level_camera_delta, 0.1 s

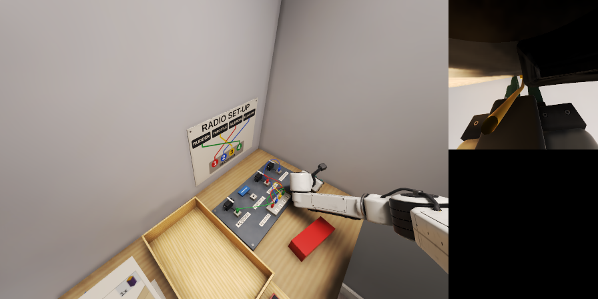R 460 634 565, 70 52 49, -58 0 81, 21. Base. Head -45 38. Camera 653, 0 61 79, 100 0 0

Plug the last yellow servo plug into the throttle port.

R505500504500505500500 B500500500 E501500
